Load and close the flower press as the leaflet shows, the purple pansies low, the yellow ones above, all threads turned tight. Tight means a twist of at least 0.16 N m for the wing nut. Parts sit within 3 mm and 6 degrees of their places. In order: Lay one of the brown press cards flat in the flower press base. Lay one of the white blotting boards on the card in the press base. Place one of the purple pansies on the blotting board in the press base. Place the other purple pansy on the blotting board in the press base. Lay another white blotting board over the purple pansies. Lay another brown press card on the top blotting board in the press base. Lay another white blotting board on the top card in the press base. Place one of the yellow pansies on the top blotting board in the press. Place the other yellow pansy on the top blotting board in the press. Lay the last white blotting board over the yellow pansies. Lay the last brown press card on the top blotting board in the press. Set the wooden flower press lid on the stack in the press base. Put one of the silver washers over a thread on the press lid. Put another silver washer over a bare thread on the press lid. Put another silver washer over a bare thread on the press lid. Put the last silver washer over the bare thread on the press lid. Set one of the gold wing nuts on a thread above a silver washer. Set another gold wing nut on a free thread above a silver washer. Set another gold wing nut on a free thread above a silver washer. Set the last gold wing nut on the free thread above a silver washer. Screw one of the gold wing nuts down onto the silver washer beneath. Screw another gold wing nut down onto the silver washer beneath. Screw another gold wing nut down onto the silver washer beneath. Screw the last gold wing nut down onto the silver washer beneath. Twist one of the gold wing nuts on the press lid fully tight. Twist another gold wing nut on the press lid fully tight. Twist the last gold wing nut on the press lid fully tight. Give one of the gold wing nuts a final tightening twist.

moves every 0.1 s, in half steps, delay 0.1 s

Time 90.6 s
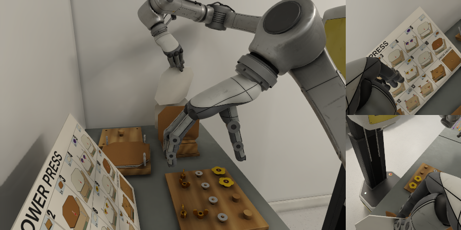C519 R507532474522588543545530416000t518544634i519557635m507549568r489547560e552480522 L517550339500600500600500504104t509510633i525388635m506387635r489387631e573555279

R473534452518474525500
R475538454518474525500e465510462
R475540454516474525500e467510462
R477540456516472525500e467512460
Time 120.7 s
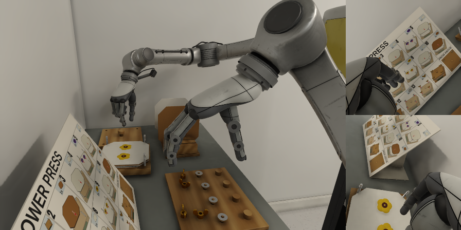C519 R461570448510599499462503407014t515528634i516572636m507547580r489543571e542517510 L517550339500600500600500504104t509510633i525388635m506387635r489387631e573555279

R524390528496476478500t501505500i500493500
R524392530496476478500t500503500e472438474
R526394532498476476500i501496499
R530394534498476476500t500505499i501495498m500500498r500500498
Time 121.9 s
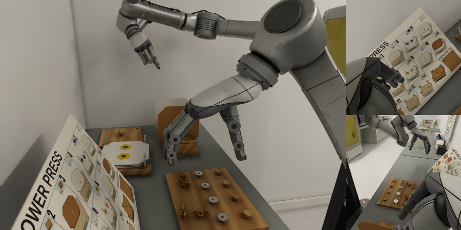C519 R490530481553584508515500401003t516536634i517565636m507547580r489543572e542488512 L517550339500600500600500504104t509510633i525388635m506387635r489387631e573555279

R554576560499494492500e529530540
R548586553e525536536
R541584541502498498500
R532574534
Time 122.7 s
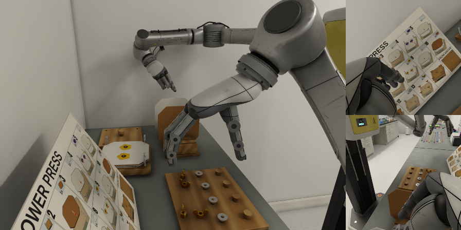C519 R503556497556582510518500402003t516536634i517565636m507547580r489543572e551499523 L517550339500600500600500503104t509510633i525388635m506387635r489387631e573556279

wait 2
R502498498
hold
R502506498
R502520498
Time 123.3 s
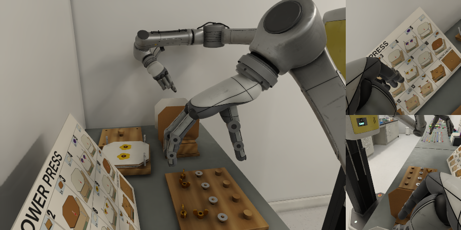C519 R503557497556582510518500402003t516536634i517565636m507547580r489543572e551499523 L517550339500600500600500504104t509510633i525388635m506387635r489387631e573556279

R502534498
R502544498
R500544498
R502536498
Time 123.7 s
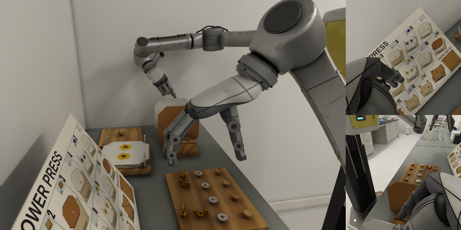C519 R503565497557582510518500402003t516536634i517565636m507547580r489543572e550504522 L517550339500600500600500504104t509510633i525388635m506387635r489387631e573556279

R504522498
R504508498 L502498498
hold
hold
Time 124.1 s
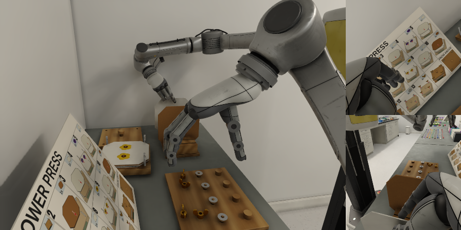C519 R503568497556582510518500402003t516536634i517565636m507547580r489543572e550506522 L517550339500600500600500504104t509510633i525388635m506387635r489387631e573556279

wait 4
R504496496
hold
R502498498
hold
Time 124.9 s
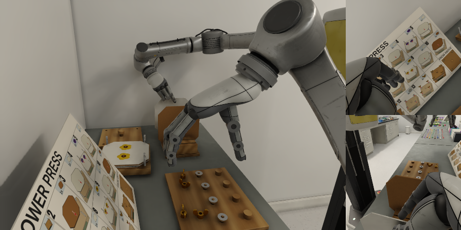C519 R503568496556582510518500402003t516536634i517565636m507547580r489543572e550506522 L517550339500600500600500504104t509510633i525388635m506387635r489387631e573556279

Rt500501500i500497500
Rt501505500i501494500
Ri501493499
Rt501504500i501493499
R504494498t501504500
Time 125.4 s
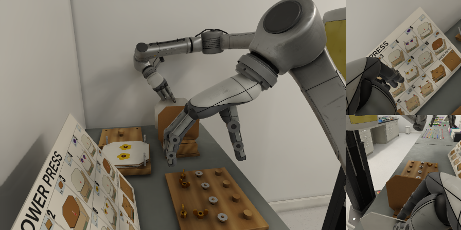C519 R503568496556582510518500402000t517541634i518558635m507547580r489543572e550506521 L517550339500600500600500504104t509510633i525388635m506387635r489387631e573556279

R504480498t500501500i500499500
R504462500t500505498i501495498m500500499r500500499
R506436500t501511496i502489496m500500496r500500497e502466506
R512416501t501515494i502485494e509454511 Le500496496
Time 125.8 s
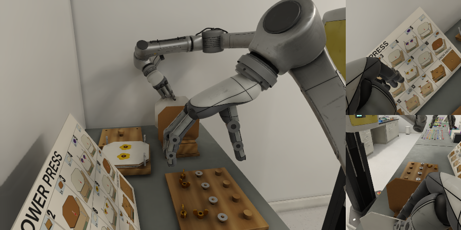C519 R503563496556582510518500402000t517542634i518556635m507547580r489544571e551501523 L517550339500600500600500504104t509510633i525388635m506387635r489387631e572556279

R528404502t501514495i502486494m500500497r500500497e526450522
R545398507t501514495i503486494m500500497r500500497e540450533
R555396508500500500500t501514495m500500497r500500497e547444535
R552398502502498502500t501514495m500500497r500500497
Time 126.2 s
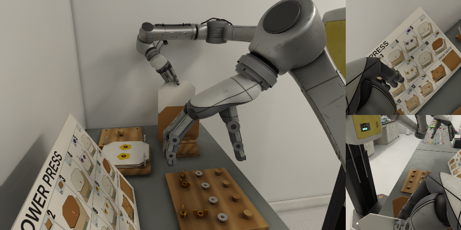C519 R510543498556582511518500402000t517543634i519555635m507547575r489544567e560490530 L517550339500600500600500504104t509510633i525388635m506387635r489387631e573555278

R539408481507490508500t501514495m500500497r500501497
R521426460511482515500t501514495m500500497r500501497
R496460446515478519500t501514495m500500497r500501497
R480490439516476521500
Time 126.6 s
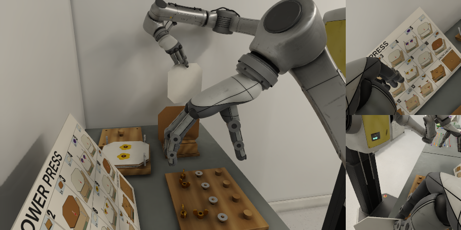C519 R516527493547586521527508404000t517543634i520555635m507547571r489545563e563481532 L517550339500600500600500504104t509510633i525388635m506387635r489387631e573555278

R472510438516474523500t502514495m500501498r500501498
R472520440518472523500
R474526442518472523500
R474530442518474525500e459506463
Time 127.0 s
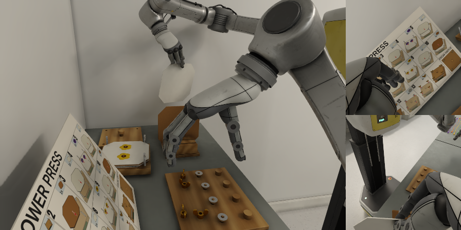C519 R509530482528588539542525413000t517543634i520555635m507548568r489546560e555482525 L516550339500600500600500504104t509510633i525388635m506387635r489387631e573555278

R474532444516474525500e461506463
R474534446516472525500e463508463
R476538448516472525500
R476538450518474525500
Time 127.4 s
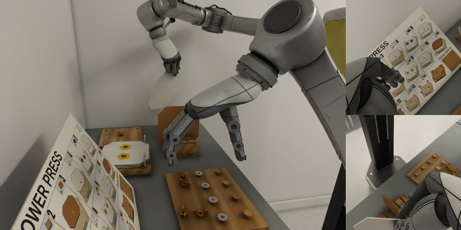C519 R501537471503585553552544427000t517543634i520555635m507548568r489546560e547484517 L517550339500600500600500504104t509510633i525388635m506387635r489387631e573555278

R476540452518474525500
R477542452516474525500
R479544453516474525500
R479546453518472525500
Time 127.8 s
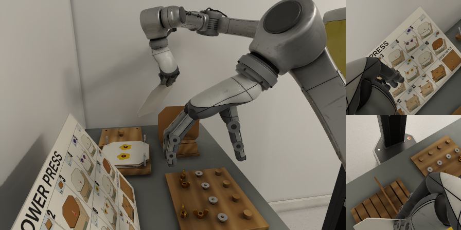C519 R495545461478576562555562443000t517543634i520555635m507548568r489546560e541488509 L517550339500600500600500504104t509510633i525388635m506387635r489387631e573555278

R479548455518472525500
R481550457516472525500
R481552459516474523500t504514495m500501499r500501500
R481554461518474523500
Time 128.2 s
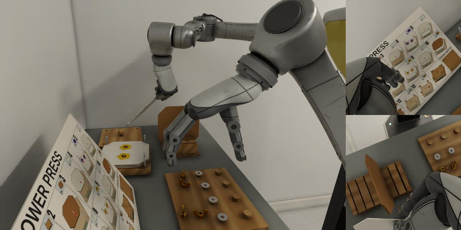C519 R489555451454562564552577463000t517543634i520555635m507548568r489546560e535494501 L517550339500600500600500504104t509510633i525388635m506387635r489387631e573555278

R481556463518472525500t504514495
R481558465516472525500t504514495
R484558467516472525500t504514495
R484558469518472525500t505514495e485538459
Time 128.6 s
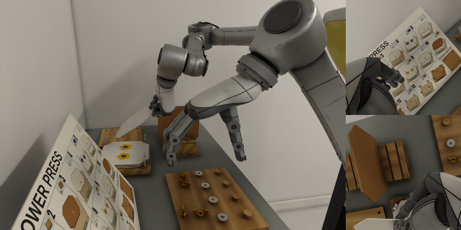C519 R483567443433544559543589483000t517543634i520555635m507549567r489547560e531503493 L517550339500600500600500504104t509510633i525388635m506387635r489387631e573555278

R484556471516474523500t505514495
R486548477513478519500t505514495
R491536485511484513500t505515495
R495524490507490510500t505515495
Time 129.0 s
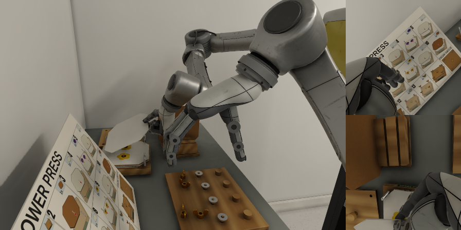C519 R479577436418527551531595500000t517543634i520555635m507549567r489547560e529510486 L517550339500600500600500504104t509510633i525388635m506387635r489387631e572555278

R500512496502494506500t505514495
Rt505514495
Rt506514495
Rt506514495
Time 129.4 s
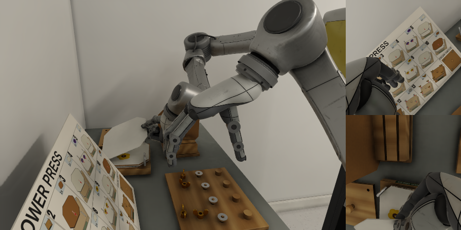C519 R478579435415523548528596503000t517543634i520556635m507549567r489547560e529511485 L517550339500600500600500504104t509510633i525388635m506387635r489387631e572555278

Rt506514495
Rt506514495
R500498504t506514495
R500498506t506514495
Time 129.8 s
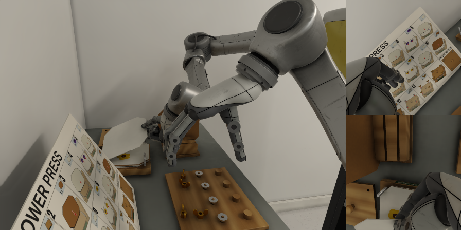C519 R478579435415523548528596503000t517543634i520556635m507549567r489547560e529511485 L517550339500600500600500504104t509510633i525388635m506387635r489387631e572555278

Rt507514495
Rt507514495
Rt507514495
Rt507514495
R502500502498500502500t507514495
R502502502494502504500t507514495
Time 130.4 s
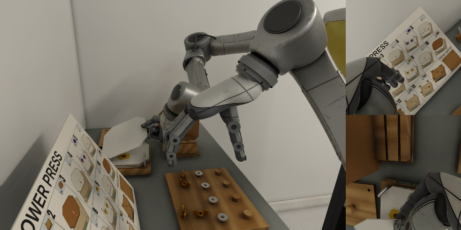C519 R478579436415523548527596502000t517543634i520556635m507549567r489547560e529511486 L517550339500600500600500504104t509510633i525388635m506387635r489387631e572555278

R502502502490502505500t507514495
R502502502486502507500t508514495
R502504502485502509500t508514495
R502506502483502509500t508514495
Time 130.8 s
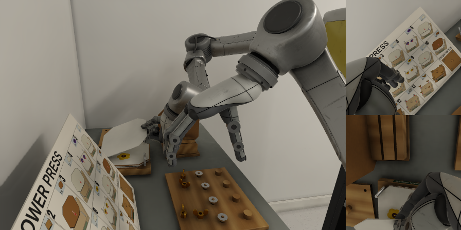C519 R478580436415523548523597493000t517543634i520556635m507549567r489547560e530513489 L517550339500600500600500504104t509510633i525388635m506387635r489387631e572555278

R502504502483502509500t508514495
R502504502484502507500t508514495
R502508502484502507500t508514495
R502512502485502509500t508514495
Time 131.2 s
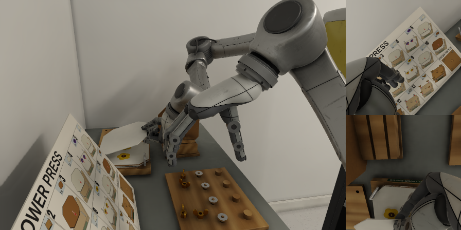C519 R478582436415524546517597481000t517543634i520556635m507549567r489547560e533516493 L517550339500600500600500504104t509510633i525388635m506387635r489387631e572555278

R502528502489502511500t508514495
R502552500493500513500t508514495
R504558500497498514500t508514495
R506548502499498514500t508514495
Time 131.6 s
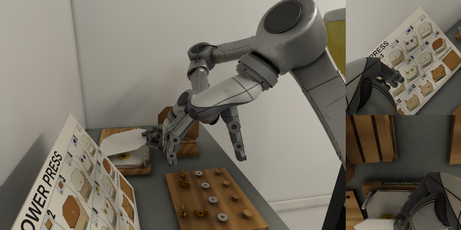C519 R478591436413519546509597475000t517543634i520556635m507549567r489547560e535524494 L517550339500600500600500504104t509510633i525388635m506387635r489387631e572555278

R506536502499500514500t508514495
R506526502499500512500t508514495
R504516502499498510500t508514495
Rt508514495
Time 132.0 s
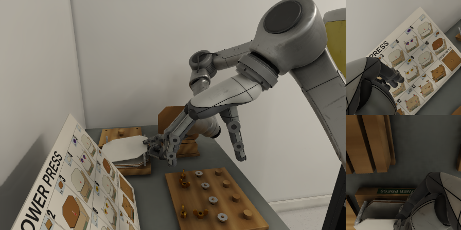C519 R478597436412512545500597475000t517543634i520556635m507549567r489547560e537530494 L517550339500600500600500504104t509510633i525388635m506387635r489387631e572555278

Rt508514495
Rt508514495
Rt508514495
Rt508514495
R502498500t508514495
Rt508514495
Rt508514495
Rt508514495
Rt508514495
Rt508514495
Rt508514495
Rt508514495
Rt508514495
Rt508514495
R502498500t508514495
R502498498500502500500t508514495
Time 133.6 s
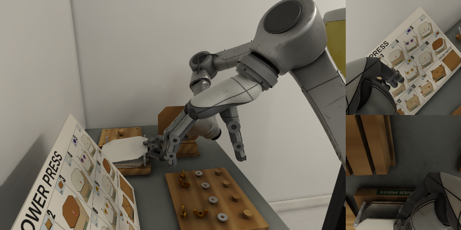C519 R478597436411512545500597475000t517543634i520556635m507549567r489547560e537530494 L517550339500600500600500504104t509510633i525388635m506387635r489387631e572555278

Rt508514495
R502498498t508514495
Rt508514495
Rt508514495
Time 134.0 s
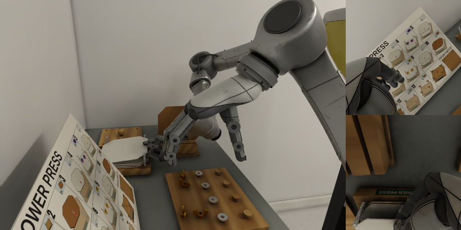C519 R478597436412512546500597475000t517543634i520556635m507549567r489547560e537531493 L517550339500600500600500504104t509510633i525388635m506387635r489387631e572555278

Rt508514495
Rt508514495
Rt508514495
Rt508514495
Rt508514495
Rt508514495
Rt508514495
Rt508514495
Rt508514495
Rt508514495
Rt508514495
Rt508514495
Rt508514495
Rt508514495
Rt508514495
Rt508514495
Rt508514495
R502496502t504507497i500493497
R502494502t500501500i500499500
R502492500t500499500i500501500
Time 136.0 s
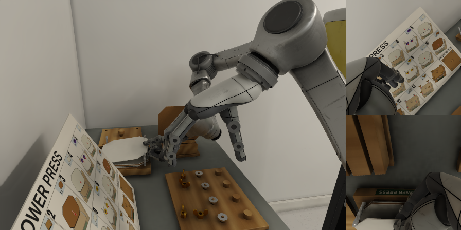C519 R478597436412512546500597475000t517542634i520557636m507549567r489547560e537530493 L517550339500600500600500504104t509510633i525388635m506387635r489387631e572555278

R502492500
R504494502t500499500i500501500
R508496501i500501500
R526498504t499496500i500505500m500500501
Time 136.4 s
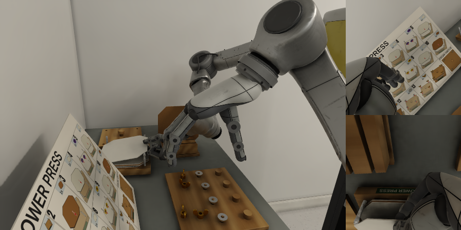C519 R479596436412512546500597475000t517541634i520558636m507549567r489547560e537530493 L517550339500600500600500504104t509510633i525388635m506387635r489387631e572555278

R551498506t499495500i498506500m500499505r500498505
R559488508t500497500m500498508r500497507e507500514
R549470507i498502500m500498508r500497507e501484514
R532456504500500500500i499501500m500499506r500499506e499478512
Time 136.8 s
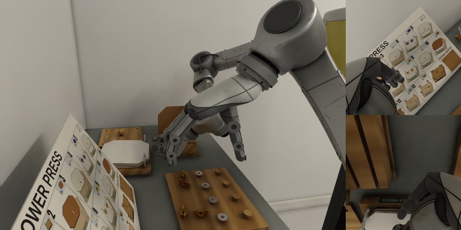C519 R489593437412512545500597474002t516537634i518564636m507547575r489543567e538529497 L517550339500600500600500504104t509510633i525388635m506387635r489387631e573555278

R518454501
R508458503498504496500i499500500m500500502
R506468506493508488500m500500502
R507472512489514481500
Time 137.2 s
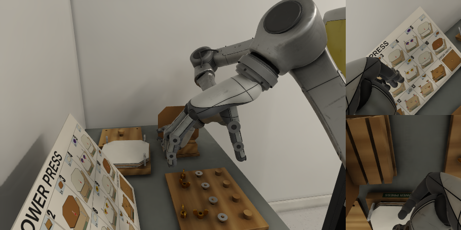C519 R492585437413517547503596472002t516537634i517565636m507547579r489543571e538525499 L517550339500600500600500504104t509510633i525388635m506387635r489387631e573555278

R507470514486518475500
R509466513486520471500
R509466513484520471500
R507468514484520471500
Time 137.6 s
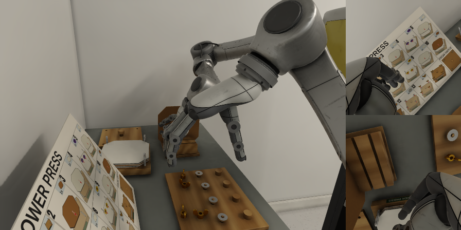C519 R494580440425538555517590461002t516537634i517564636m507547580r489543571e538518503 L517550339500600500600500504104t509510633i525388635m506387635r489387631e573555278

R507468516484520471500
R507468518484520471500
R507468518484520469500
R507468518484520469500
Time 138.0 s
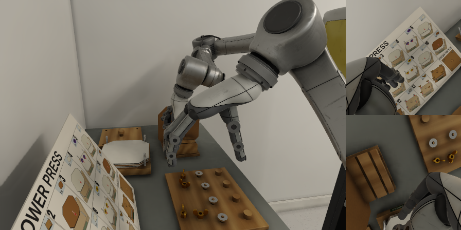C519 R496574444444559558529580447002t516537634i517564636m507547580r489543571e539511507 L517550339500600500600500504104t509510633i525388635m506387635r489387631e573555278

R507470518484520471500
R507472520484520471500
R509472519484520471500
R510472521484520471500
